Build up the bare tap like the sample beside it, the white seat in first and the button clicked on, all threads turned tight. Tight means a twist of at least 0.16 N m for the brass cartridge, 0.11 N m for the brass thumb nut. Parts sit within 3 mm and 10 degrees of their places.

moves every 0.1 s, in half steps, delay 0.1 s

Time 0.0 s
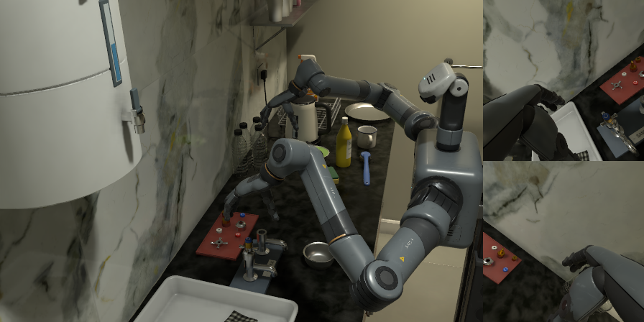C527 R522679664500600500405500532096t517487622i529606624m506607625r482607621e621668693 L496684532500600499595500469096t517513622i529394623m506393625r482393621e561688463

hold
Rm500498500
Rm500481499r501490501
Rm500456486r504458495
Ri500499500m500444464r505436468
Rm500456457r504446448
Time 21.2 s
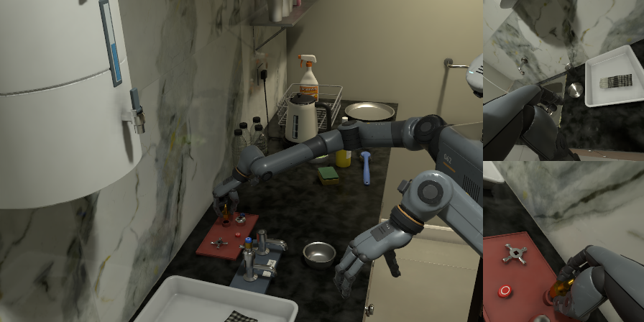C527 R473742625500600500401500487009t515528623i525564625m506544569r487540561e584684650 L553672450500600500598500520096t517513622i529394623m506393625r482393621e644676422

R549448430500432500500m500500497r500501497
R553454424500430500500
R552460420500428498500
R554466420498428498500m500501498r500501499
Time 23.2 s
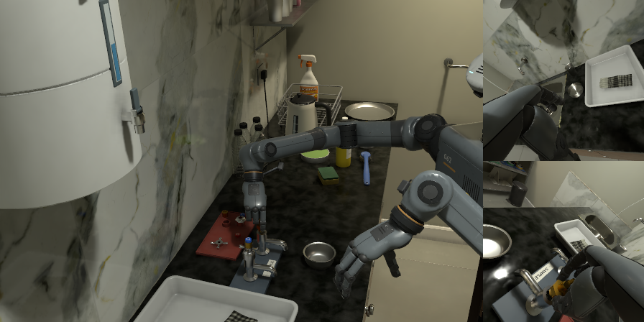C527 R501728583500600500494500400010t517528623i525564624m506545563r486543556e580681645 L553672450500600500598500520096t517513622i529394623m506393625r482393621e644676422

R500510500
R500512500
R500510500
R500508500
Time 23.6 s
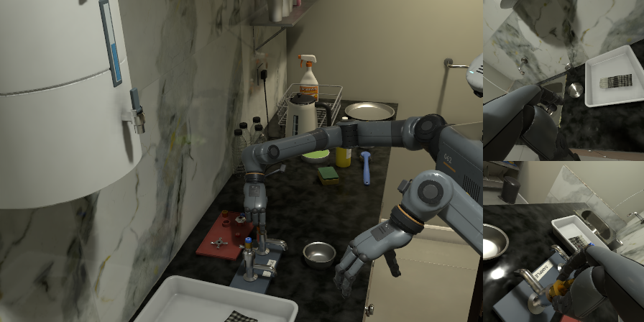C527 R501731584500600500489500401010t517528623i525564624m506545563r486543556e581682646 L553672450500600500598500520096t517513622i529394623m506393625r482393621e644676422

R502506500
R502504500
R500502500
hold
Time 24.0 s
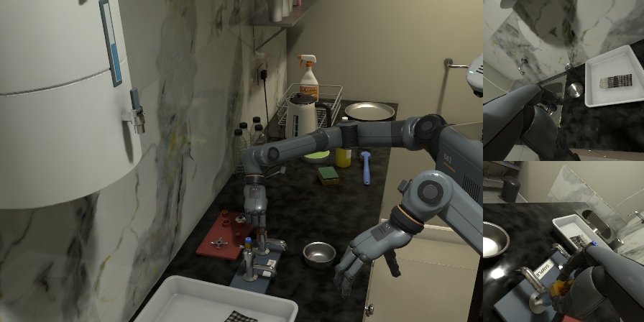C527 R501732584500600500489500401010t517528623i525564624m506545563r486543556e581683646 L553672450500600500598500520096t517513622i529394623m506393625r482393621e644676422

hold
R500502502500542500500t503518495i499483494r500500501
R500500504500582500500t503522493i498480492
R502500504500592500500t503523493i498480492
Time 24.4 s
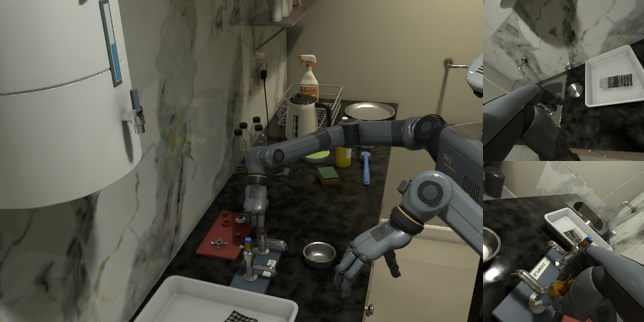C527 R501732584500600500469500405009t516528623i525564624m506545563r486543556e583683648 L553672450500600500598500520096t517513622i529394623m506393625r482393621e644676422

R502500502500592500500i498479492
R502500502500592502500t505521493e526510520
R502500502498592502500t506520494i498481493
R502500502498598500500t506518495i499482494
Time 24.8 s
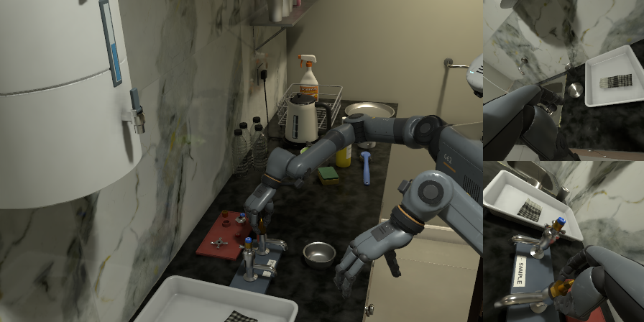C527 R502732584500600501415501447008t514529623i525564624m506545563r486543557e590682656 L553672450500600500598500520096t517513622i529394623m506393625r482393621e644676422

R502500502500606500500t506517495i499483494
R504502500500612500500t506516495i499484494
R502502500500616500500t505515496
R502502498500616500500t504513496i499486495
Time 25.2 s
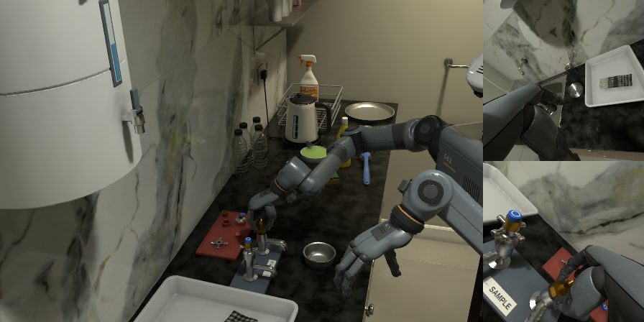C527 R502732584500600499403500525009t516529623i525564624m506545563r486543557e587690650 L553671450500600499598500520096t517513622i529394623m506393625r482393621e644676422

R502500498502590500500t502507499i500494499e458524425
R502500498502550500500t500501500i500501500
R502500500502522498500t500499500i500502500
R500500500500510498500t501499500i500502500
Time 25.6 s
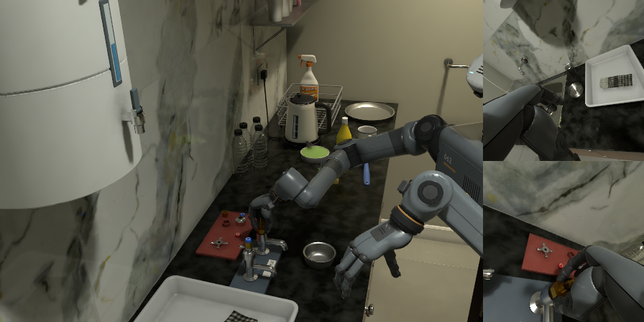C527 R503732584499600500431499572011t515527623i525565625m506545563r486543557e580696636 L553672450500600500598500520096t517513622i529394623m506393625r482393621e644676422

R500502500t501498500i500502500
Rt501497500i500504500
R498500500502468500500t502491500i501508500m500499505r500498504
R496500502502426500500t501492500m500500506r500499505
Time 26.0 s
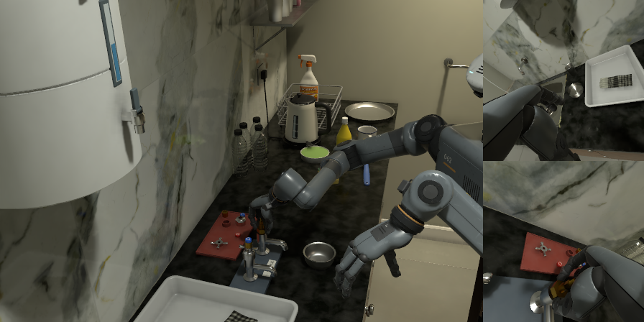C527 R503732584499600500430500572015t515525623i525568625m506545563r486543557e579697635 L553672450500600500598500520096t517513622i529394623m506393625r482393621e644676422

R496500504500400500500t501495500m500500506r500499505e542466581
R498498502500392500500m500500506r500499505
R498498500500392500500m500500505r500499505
R498500498500392500500m500499505r500499504
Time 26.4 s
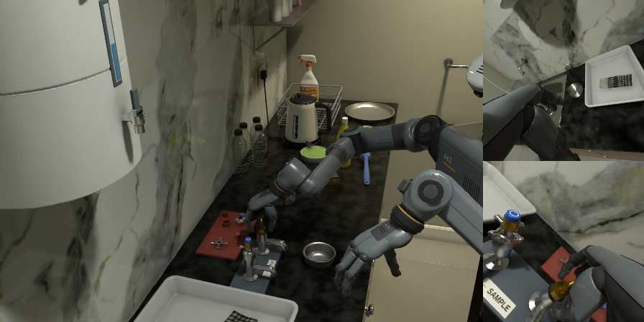C527 R502732584500600501400500506024t516518623i526574625m506544571r487541563e587691649 L553671450500600500598500520096t517513622i529394623m506393625r482393621e644676422

R498498496498398500500
R496498496498406500500e499450516
R496498498498410500500
R498498500500412500500
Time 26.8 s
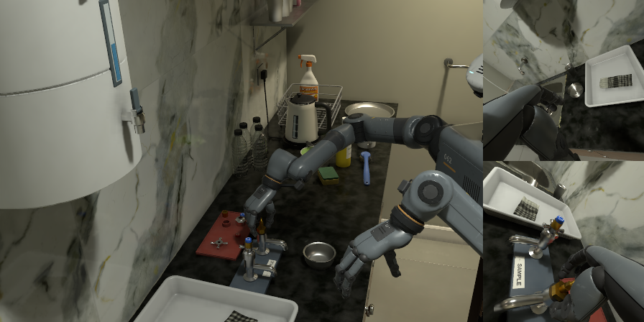C527 R501732584500600501422501437024t517518623i526574625m506543575r487540566e590682656 L553672450500600500598500520096t517513622i529394623m506393625r482393621e644676422

R498498498500410500500
R500498494498404500500
R502498494498398500500
R502498496500394500500
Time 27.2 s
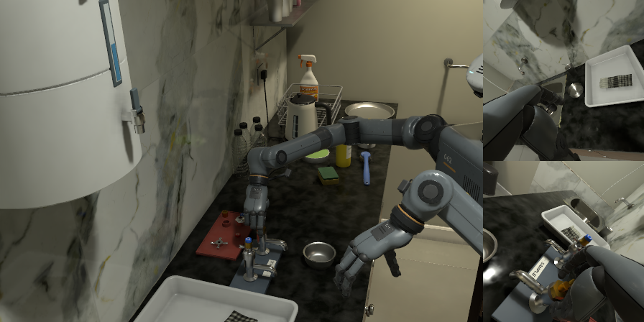C527 R501733583500600500482500402024t517518623i526574625m506543575r487540566e583681650 L553671450500600499598500520096t517513622i529394623m506393625r482393621e644676422

R502498496502392500500t500502500i500499500
R504500496502394500500t500508500i499493500
R504500496502398500500t501502500i500497500
R504500498502424500500t501510498i499491498m500500498r500500499
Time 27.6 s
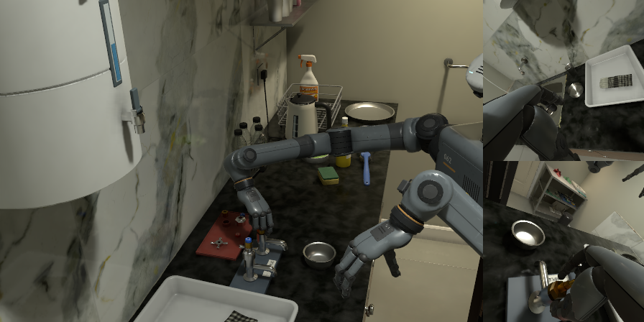C527 R502732583499600499558500419018t517522623i526571625m506543575r487540566e570681629 L553672450500600499598500520096t517513622i529394623m506393625r482393621e644676422

R504498500504458500500t500502500i500498500m500501500r500500501
R502500504504482500500t500502501i500497501
R500500504502498500500t500496501i500499501m500500501r500500501
R498500502500538500500t500497500i500497500e513506547
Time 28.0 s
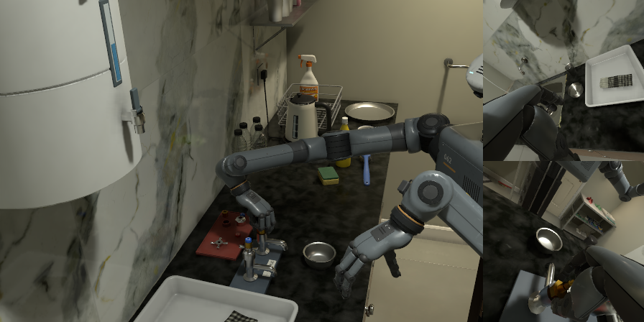C527 R502732582500600500579500439015t517524624i525567625m506544575r487540567e565677615 L553672450500600499598500520096t517513622i529394623m506393625r482393621e644676422

R496500502500582500500t501512497i499490497m500500499r500500498
R498498504500602500500t502523494i499482493m500500497r500500497
R498498506498604500500t502528492i498477491r500500497
R500496504498582500500t503522494i498480492m500500497r500500497e548504583
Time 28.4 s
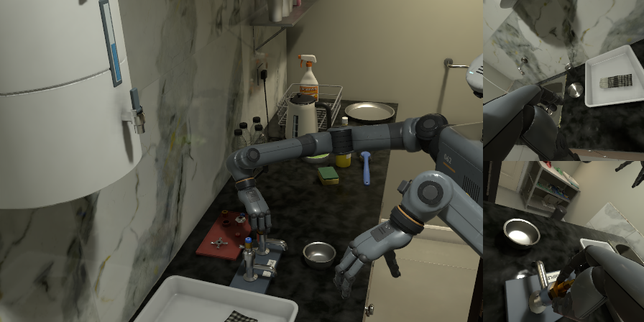C527 R501733583499600501531501405010t516527623i525564624m506544573r487540565e571681632 L553672450500600500598500520096t517513622i529394623m506393625r482393621e644676422

R500496500498554500500t504520494i498481493m500500497r500500497
R500496500498538500500t506517495i499482493m500500497r500500497
R500496500498536500500t506515496i499485495m500500497r500500497
R500498500498536500500t506513497i499487496m500500497r500500497
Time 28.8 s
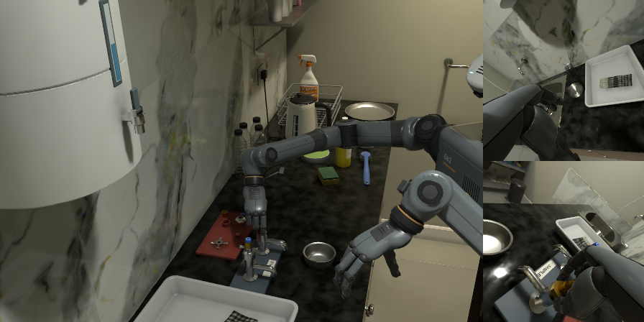C527 R501733583500600500491500400009t515528623i525564624m506544570r487540561e580681645 L553672450500600500598500520096t517513622i529394623m506393625r482393621e644676422

R500496500500534500500t505512497i499488496m500500497
R502498500500532500500t503509498i499491497m500500497r500501497
R502498500500532500500m500500497
R502498500500530500500t503510498i499490497m500500497e515488519
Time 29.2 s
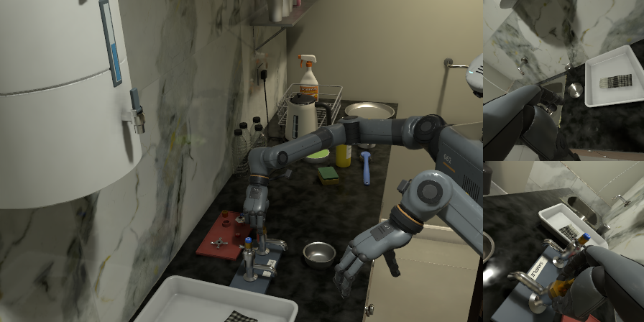C527 R501733584500600500466500406011t516527623i525564624m506544566r487541558e584681650 L553672450500600500598500520096t517513622i529394623m506393625r482393621e644676422

R502498500500530500500m500501498r500501499
R502498500500530500500
R502498500500528500500
R502498500500530500500
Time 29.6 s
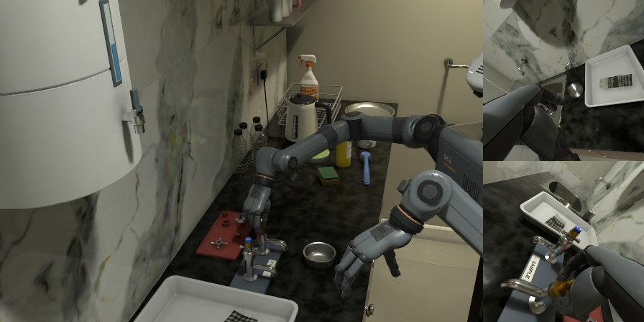C527 R501733584500600500445500416011t516526623i525564624m506545563r487542557e587679654 L553672450500600500598500520096t517513622i529394623m506393625r482393621e644676422

R502498500500550500500e517508513
R502498502500574500500t504509498i499491497r500501500
R504498502500588502500
R504498500500598502500i499492497
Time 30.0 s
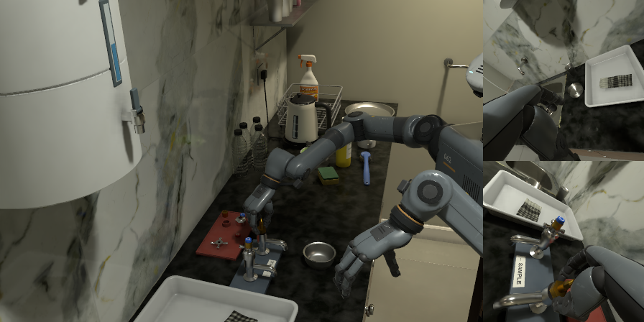C527 R501733584501600500415501448011t516527623i525564624m506545563r486543557e590680656 L553672450500600500598500520096t517513622i529394623m506393625r482393621e644676422

R504498500500604500500t503510498i499490497
R504498500500608500500
R502498498500608502500t503512497i499488496
R502498498502606502500
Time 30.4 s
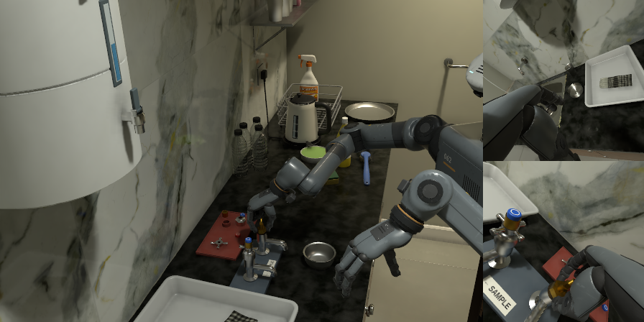C527 R502733585501600499403501523011t517527623i525564624m506545563r486543557e587688651 L553671450500600499598500520096t517513622i529394623m506393625r482393621e644676422

R502498498502592500500i499489497e457526427
R502498498502558500500t504512497i499490497
R500498498502528500500
R500498500502512500500
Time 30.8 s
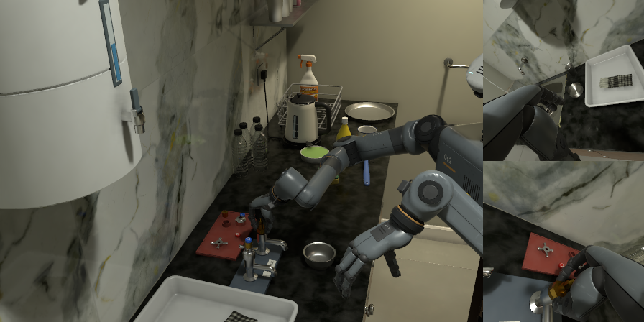C527 R503733585500600499430500571011t516527623i525564624m506545563r486543557e579694638 L553672450500600500598500520096t517513622i529394623m506393625r482393621e644676422

Rt505511498
R498498498t504510498i499491497
hold
R498498498500502500500
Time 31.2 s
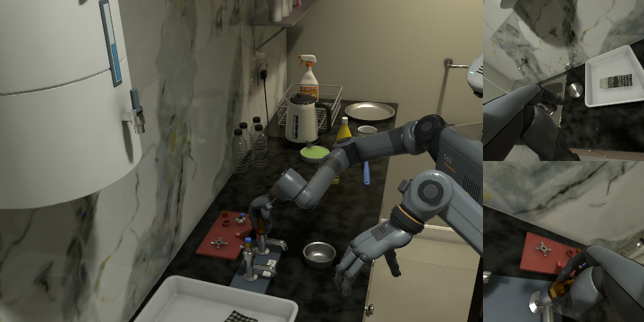C527 R503732585499600500432500573011t517526623i525564624m506545563r486543557e579695636 L553671450500600499598500520096t517513622i529394623m506393625r482393621e644676422

R498498498500508500500
R498498498500510500500t502505499i499495499
Rt500501500i500499500
R498498498500504500500t500499500i500501500
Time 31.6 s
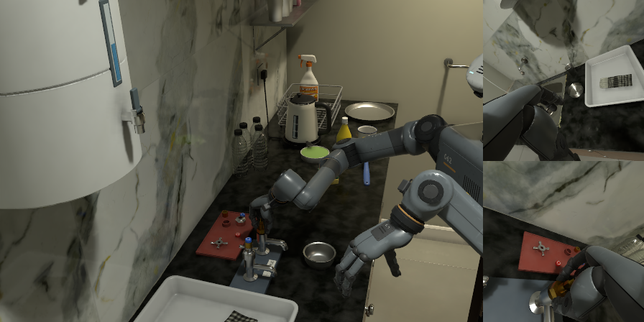C527 R503732585499600500436500577012t516526624i525564625m506545563r486543557e578695635 L553671450500600500598500520096t517513622i529394623m506393625r482393621e644676422

Rt500499500i500502500
R498500500502482498500t501498500i500502500
R498500502502442498500t501498500i500503500
R498500502500410500500t502493500i501508500m500499504r500499503e538470575
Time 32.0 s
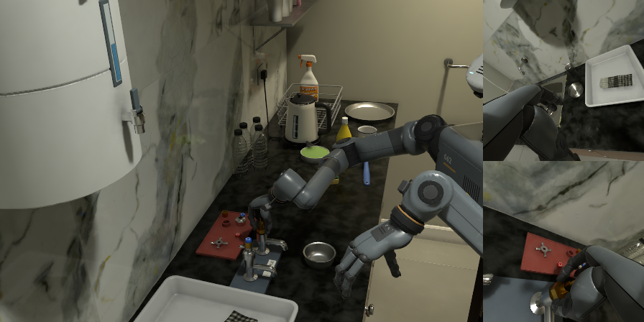C527 R502732584500600500428500569015t516524624i525566625m506545563r486543557e578695635 L553672450500600500598500520096t517513622i529394623m506393625r482393621e644676422

R498498502500400500500t501494500m500499507r500498506
R498498502500398500500t500496500m500498507r500497507
R498500498500398500500m500500507r500498506
R498500496500398500500i500501500m500500505r500499504e527456542
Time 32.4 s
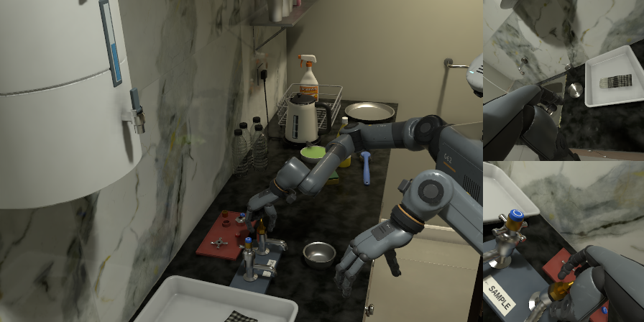C527 R502732584500600501400500501024t517518624i526573625m506543570r487540563e587688650 L553671450500600500598500520096t517513622i529394623m506393625r482393621e644676422

R498500498498402500500r500500503
R498500500498404500500e499454512
R498500500498408500500m500500501
R496498500500412500500t500504500i500498500
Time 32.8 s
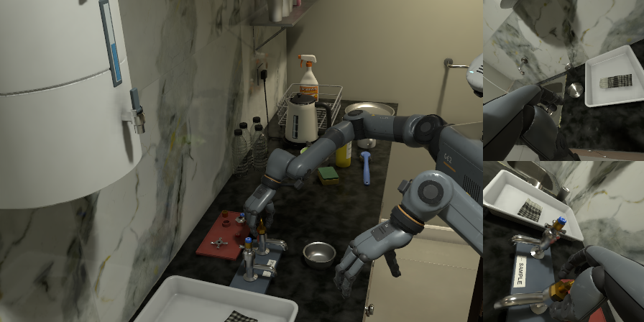C527 R501732584500600501425501434024t517518624i526574625m506544574r487540566e590679656 L553672450500600500598500520096t517513622i529394623m506393625r482393621e644676422

R500500496500408500500t500506500i499492500
R500498494498408500500i499490500
R502498496498430500500t500505500i499496500
R502500498500462500500t500504500i499496500
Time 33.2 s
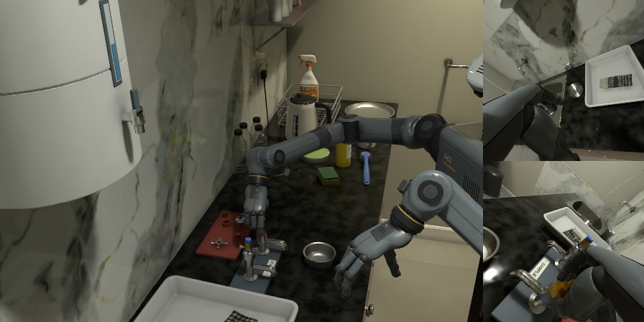C527 R501732583499600500482499402015t517523624i525566625m506544575r487540567e582679649 L553672450500600500598500520096t517513622i529394623m506393625r482393621e644676422

R500500500502482500500t500501500
R500500500500498500500t501505499i500494499m500500499
R500500502500536500500t501512497i499489496m500500497r500500497
R498500504502576500500t501508498i500493498
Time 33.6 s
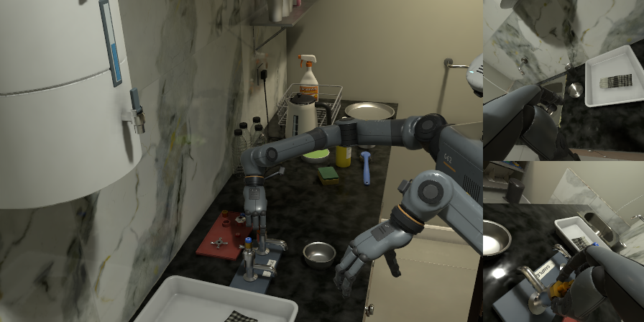C527 R501733583499600500489500401012t517525624i525563625m506544574r487540567e580680645 L553672450500600500598500520096t517513622i529394623m506393625r482393621e644676422

R500500504500590500500t501509498i499492498m500500497r500500497
R502498504498588500500t502511498i499490498m500500497r500500497
R502500502498586500500t502512497i499488496m500500497r500500497
R502500502498586500500m500500497
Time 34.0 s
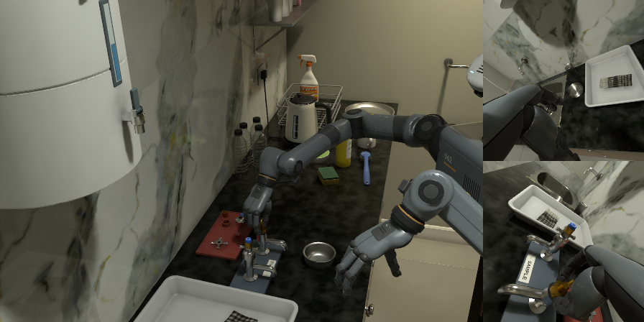C527 R501732584500600501431500427010t516527623i525563625m506544570r487540563e588677655 L553671450500600500598500520096t517513622i529394623m506393625r482393621e644676422

R502500502498588500500t503508498i500492497m500500497r500500497
R502500502500594500500t503507499i499494498m500500497
R502500502500598500500t504506499m500500497r500501497
R504500500500600500500m500500497
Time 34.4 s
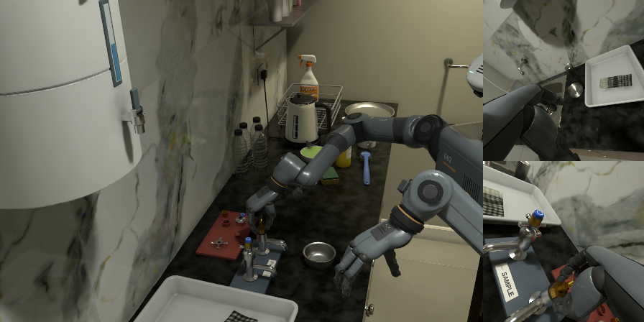C527 R502732584500600500401500487010t515526623i525563624m506544567r487540559e589681655 L553671450500600500598500520096t517513622i529394623m506393625r482393621e644676422

R504500500500600500500m500501498
R502500500500600498500m500501498r500501499
R502500498502588498500t502504499i500496499m500501500
R502498498502558498500t500501500i500499500m500499501r500500501
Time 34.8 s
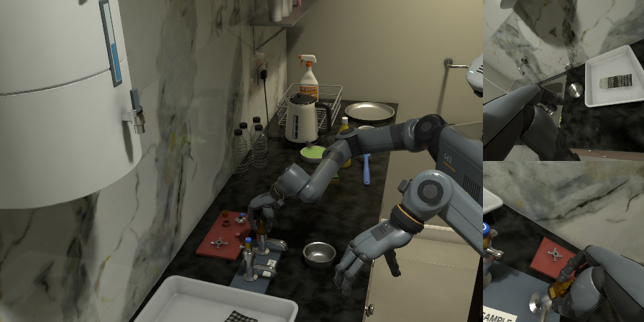C527 R502732585499600499418500558011t516526623i525562624m506545564r487542557e582690644 L553671450500600499598500520096t517513622i529394623m506393625r482393621e644676422

R502500498502530498500t500499500i500501500r500499501
R500500500502514498500i500502500
R500500500502490500500t501498500i500502500
R498500500500446500500t501498500i500503500e519478547
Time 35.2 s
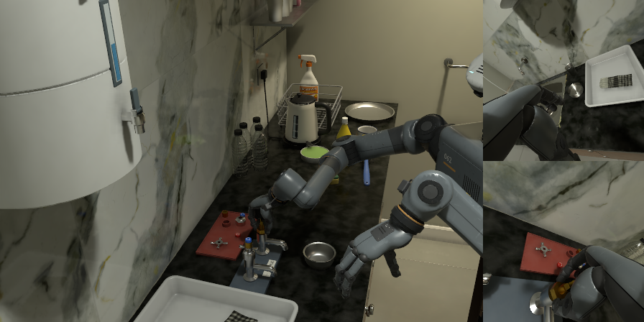C527 R502732584499600500431500573013t515524623i525564625m506544565r487541558e578693636 L553672450500600500598500520096t517513622i529394623m506393625r482393621e644676422

R498500502500410498500t501493500i501509500m500500503r500500502
R498498502500398498500t501495500m500500506r500499505
R498500500500398500500i501507500m500500506r500499506
R498500498500396500500m500500506r500500506e534458550
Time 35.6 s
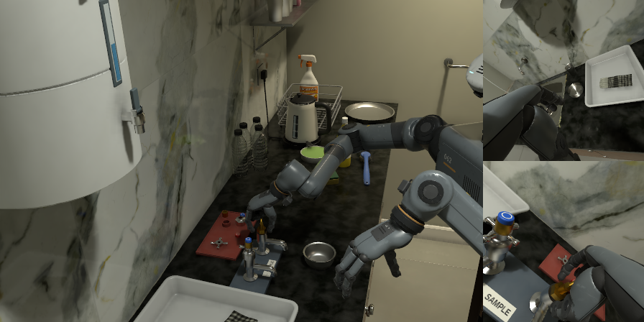C527 R502732584500600500401500516023t516519624i526572625m506543569r487540561e585687648 L553671450500600500598500520096t517513622i529394623m506393625r482393621e644676422

R498500496500400500500
R498498498498406502500m500500503e510456521
R498498500498412500500r500500501
R496498500500414500500
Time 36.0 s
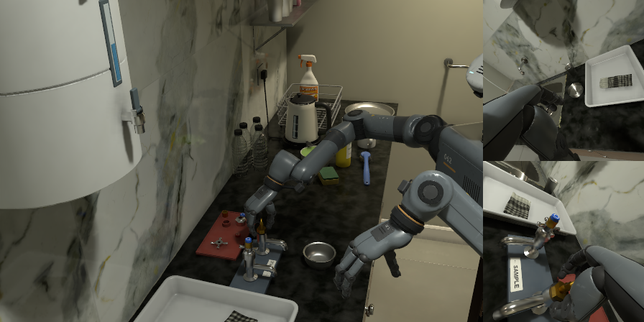C527 R501733584500600501416500445024t517518623i526574625m506543574r487541566e590679656 L553672450500600500598500520096t517513622i529394623m506393625r482393621e644676422

R498500498500416500500
R500498496500410500500
R500498496500404500500
R502498494498398498500
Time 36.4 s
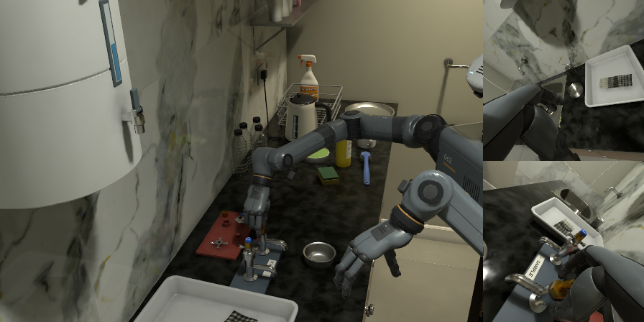C527 R501733584499600501468501405024t517518623i526574625m506543575r487540566e585677652 L553671450500600500598500520096t517513622i529394623m506393625r482393621e644676422

R502500496500396498500
R502500496500396500500t500506500i499495500e436494398
R504500496502398500500t500511500i499490500
R504498498502416500500t501507499i500494499
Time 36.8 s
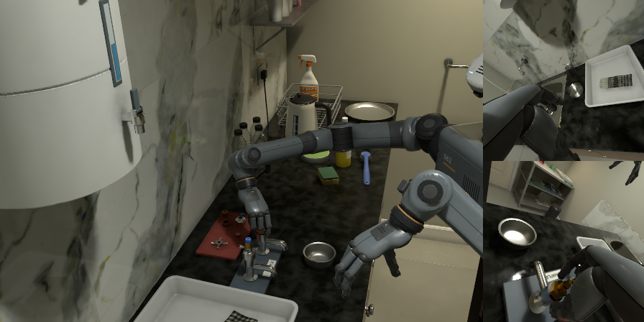C527 R501733583499600499544499410021t517520624i526572625m506543575r487540566e572679634 L553672450500600499598500520096t517513622i529394623m506393625r482393621e644676422

R504500500504446500500t501500500i500499500
R504500502504472500500t500498500i500497500
Rt500509498i499492498m500500499r500500499
R500500502502520500500t501520495i498481494m500500497r500500497
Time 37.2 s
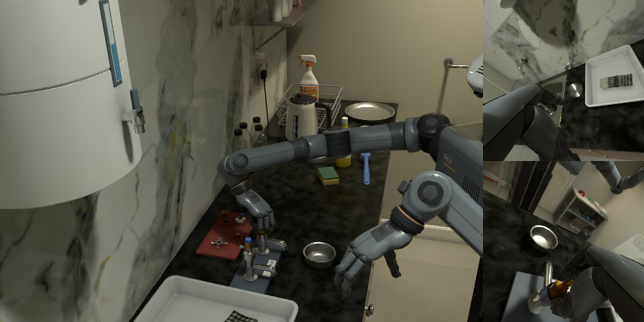C527 R502733582500600499573500431015t517523623i525566625m506543575r487540566e566677619 L553672450500600500598500520096t517513622i529394623m506393625r482393621e644676422

R496500502500564500500t503529491i498476490
R496498502500594500500t503523493i498480492m500500497r500500497e546512609
R498498504500602500500t504523493m500500497r500500497
R498498504498602500500t504520494i498481493m500500497
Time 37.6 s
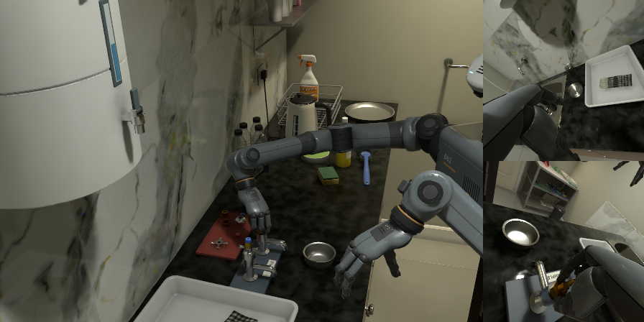C527 R502733583500600501530501405008t515528623i525563624m506543571r487540563e571679633 L553671450500600500598500520096t517513622i529394623m506393625r482393621e644676422

R496498504498604500500t506518495i499483494m500500497r500500497
R498498504500600502500t506516496i499485495m500500497r500500497e553476570
R498498504500592502500t505514496i499487495m500500497
R500500502498588500500t504512497i499489496m500500497r500501497
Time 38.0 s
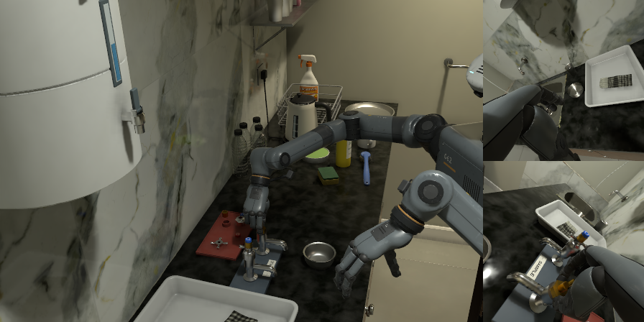C527 R501733584500600501456501410009t516528623i525563624m506544567r487540559e584677651 L553671450500600500598500520096t517513622i529394623m506393625r482393621e644676422

R500498502498586500500t503511497i499490497m500500497e528504524
R502498500498586500500t503511497m500501498
R502498500498592500500r500501499
R502498500500598500500m500501499r500502499
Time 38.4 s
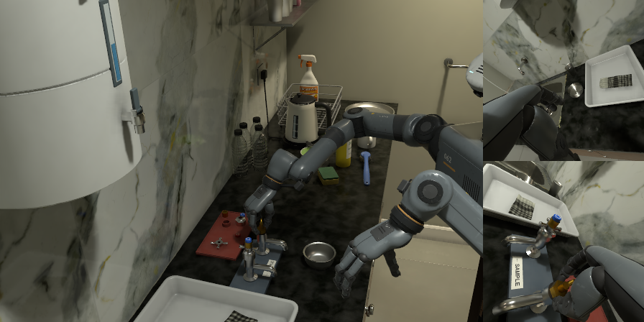C527 R501733584501600500410501456010t516527623i525564624m506544564r487541557e590676657 L553672450500600500598500520096t517513622i529394623m506393625r482393621e644676422

R502498500500602500500
R502498500500604502500
R502498500500604500500e455538437
R502498500502604500500
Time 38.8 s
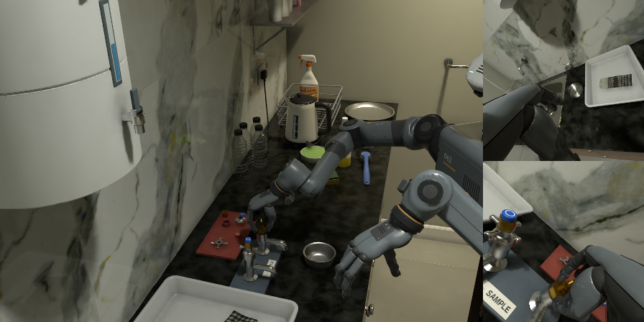C527 R502733585500600499405500530010t516527623i525563624m506545564r486543556e586685650 L553671450500600499598500520096t517513622i529394623m506393625r482393621e644676422

R500498498502580500500
R500498498502548498500
R500498500502522498500
hold
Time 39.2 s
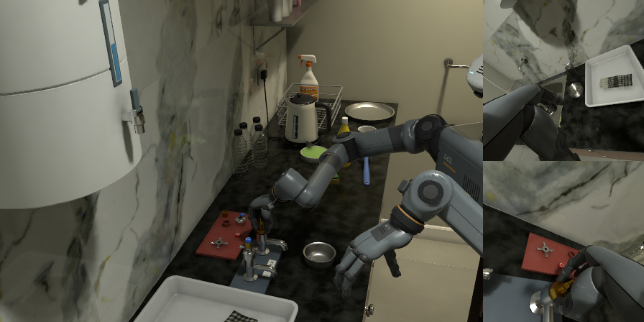C527 R503733585499600500431500572010t515527623i525563624m506545563r486543556e578691638 L553671450500600499598500520096t517513622i529394623m506393625r482393621e644676422

Rt505512497
R498498498500502498500
hold
hold
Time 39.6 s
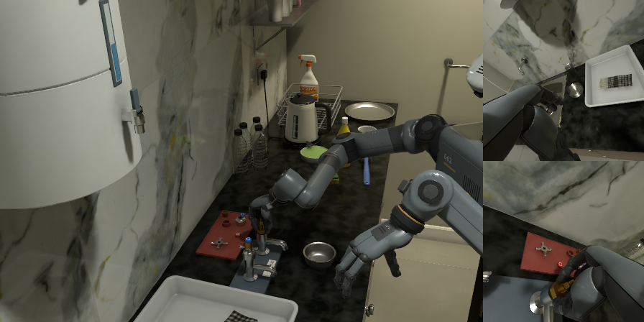C527 R503733585499600500432500573010t515527623i525563624m506545563r486543556e578691637 L553671450500600500598500520096t517513622i529394623m506393625r482393621e644676422

R498498500500504500500
R500498500500510500500t505511498i499491497
R500498498500510498500t502505499i499496499
R498498498502506498500t499500500i500501500
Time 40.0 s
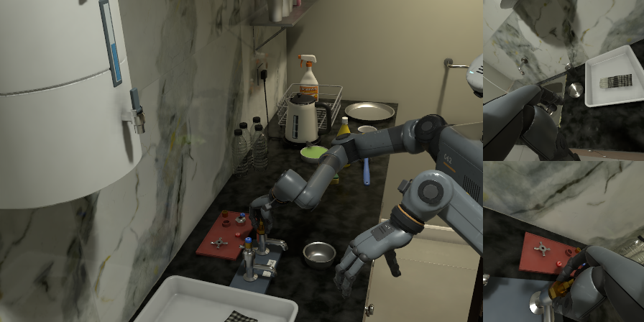C527 R503733585499600500435499576011t516527623i525563624m506545563r486543556e578691637 L553671450500600500598500520096t517513622i529394623m506393625r482393621e644676422

R498498498502504498500t499499500
R500498500500502498500t500499500i500502500
R498500500500468498500t501498500i500502500e510484527
R496502502500422498500t501496500i500504500
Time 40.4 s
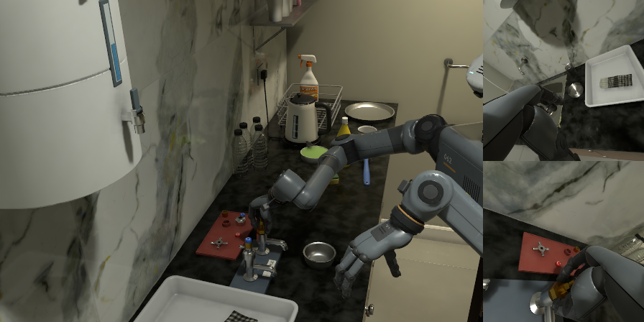C527 R502732584499600500434500575014t515525623i525565624m506545563r486543556e577692636 L553672450500600500598500520096t517513622i529394623m506393625r482393621e644676422

R498500504500398500500t502493500i501508501m500499505r500498504
R500500502500390500500t502493500m500498507r500497506e548456577
R498500500500388500500t501496500i500506500m500499509r500498507
R498500498500388500500t500499500i500503500r500499506
